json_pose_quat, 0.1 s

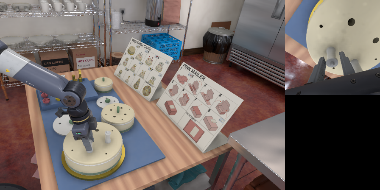R 551 -248 901, 17 -7 -98, 46 89 1, 35. Base. Camera 410 -829 1502, 44 72 -53, 88 -47 9
{"arm": {"position": [0.551, -0.248, 0.901], "rotation": [0.092, 0.235, 0.967, -0.016], "gripper": 0.035}, "base": [0.000, 0.000, 0.000]}

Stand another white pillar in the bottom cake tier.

{"arm": {"position": [0.550, -0.244, 0.936], "rotation": [0.091, 0.235, 0.967, -0.016]}}
